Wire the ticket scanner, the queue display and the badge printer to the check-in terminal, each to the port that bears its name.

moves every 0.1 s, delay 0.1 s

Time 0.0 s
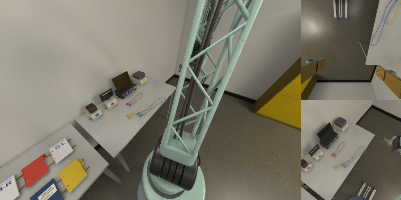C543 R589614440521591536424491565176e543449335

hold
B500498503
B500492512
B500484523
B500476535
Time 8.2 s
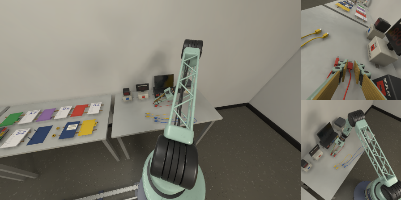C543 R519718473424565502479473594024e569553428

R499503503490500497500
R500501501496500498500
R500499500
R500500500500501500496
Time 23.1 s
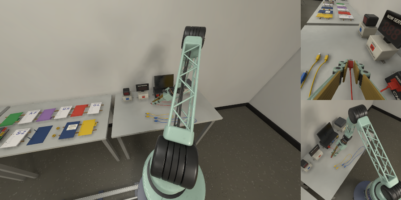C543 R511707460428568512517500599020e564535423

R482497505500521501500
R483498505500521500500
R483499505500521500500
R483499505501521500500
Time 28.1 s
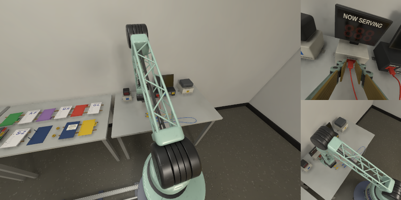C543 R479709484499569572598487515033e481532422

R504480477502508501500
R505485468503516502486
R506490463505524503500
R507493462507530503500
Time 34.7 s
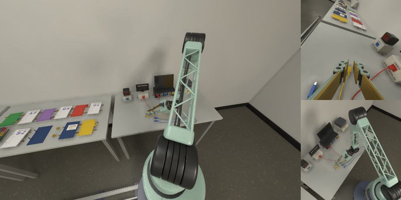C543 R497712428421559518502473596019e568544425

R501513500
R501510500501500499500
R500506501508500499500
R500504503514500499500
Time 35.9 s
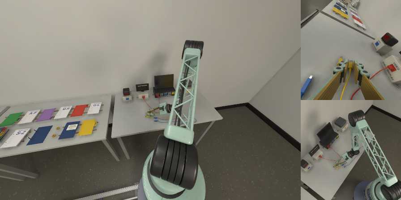C543 R497718430421557525501461592019e570554428

hold
R500500500500500500495
hold
R500501500
hold
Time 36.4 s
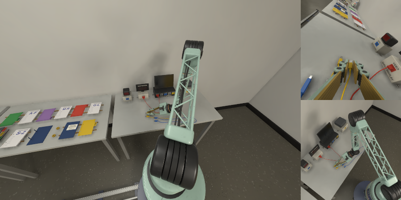C543 R497718430421556525501461592016e570554428

R500501500499500500497
R500501503492500500500
R500501506485500500500
R499502507482500500500
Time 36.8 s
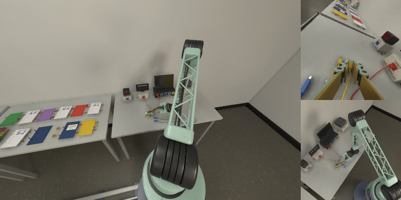C543 R497718431421558521502468595015e570553428

R500503506482500499500
R500504506483500499500
R500504504485500499500
R500503503491501500500
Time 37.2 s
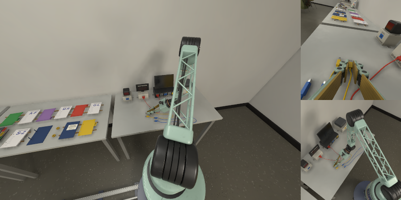C543 R497719433421561504501495600015e564549428

R500503501
hold
hold
hold
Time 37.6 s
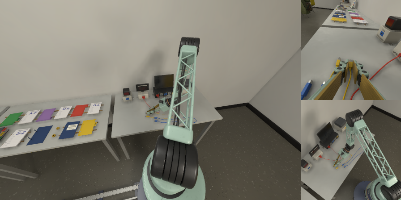C543 R497720433421561501502500600015e563550429

hold
R500501500500500499493
R500501500500500499493
R500502500500500500493
hold
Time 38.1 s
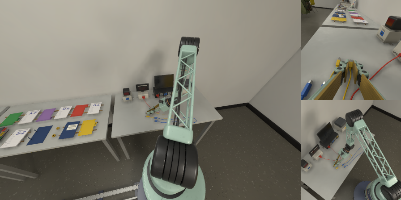C543 R497720433421562501502500600014e563549428

hold
hold
R506494504500502499500
R518480511500504500500
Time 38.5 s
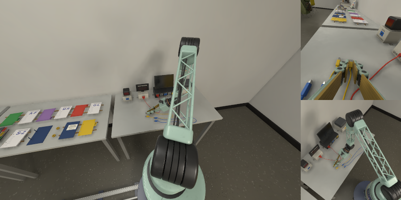C543 R497720433421561501502500600014e563550429

R532472518500509500500
R544476526501518500500
R550484531501524501500
R553489533501526501500
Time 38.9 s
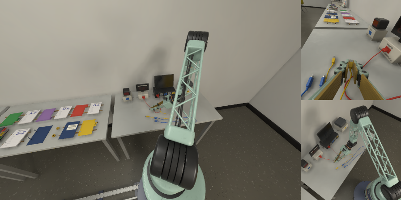C543 R510710441423562513517500598014e573540422

R553493533501527500500
R553496534501528499500
R554497535501529499500
R553499534500529499500
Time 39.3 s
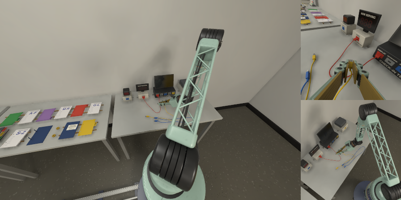C543 R534706456433561542554501584014e587537414

R552500534501529499500
R551502535501528498500
R551503536501528498500
R552504537500529498500
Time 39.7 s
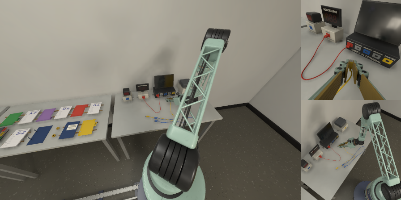C543 R557706471455561565583502556014e592537411

R547506535500526498500
R538507530500521497500
R527508524501514497500
R516509518501507498500
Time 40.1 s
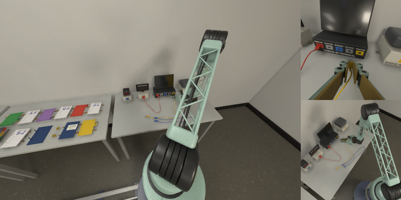C543 R577709486480562576597502524014e590539413

R509507511
R503503504500501499500
hold
hold
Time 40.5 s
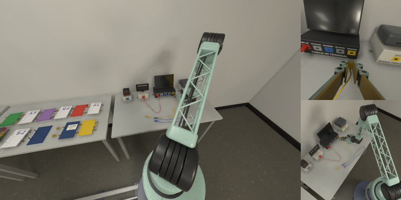C543 R582711491485561578598500519014e590542415

hold
hold
hold
hold
R497498509
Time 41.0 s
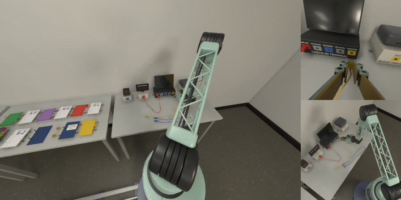C543 R582711491486562578598500518014e589541415

R495496518
R495497519
R497498515
R498500512
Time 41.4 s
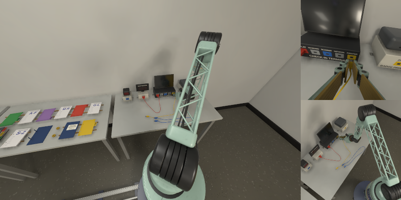C543 R580710497485562577598500519014e586541417

R498501509
R498500507500501500500
R498499508
hold
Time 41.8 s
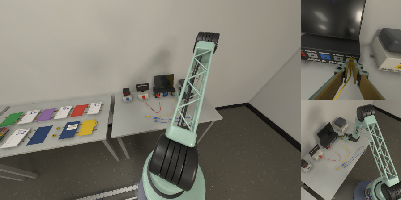C543 R579710501486562577598500518014e584541418

hold
R500500502
hold
R499500503
R499500505
R499500508
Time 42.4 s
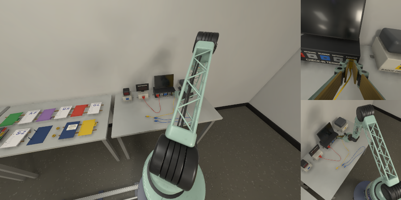C543 R579710502486562577598500518014e583541418

R498500510
R498500510
hold
hold
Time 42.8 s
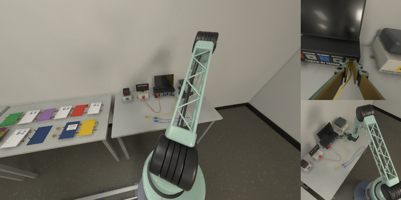C543 R579710504486563576598500518014e582541419

hold
R499500504
R500500501501500500513
R500500500
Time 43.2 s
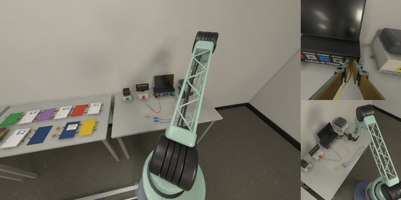C543 R579710503486563577598500518014e582541418

hold
hold
hold
hold
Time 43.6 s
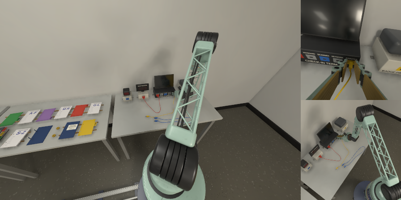C543 R579710503486562577598500518027e582541418

hold
hold
R501491495
R500483488500499500500
R492481476500495501500
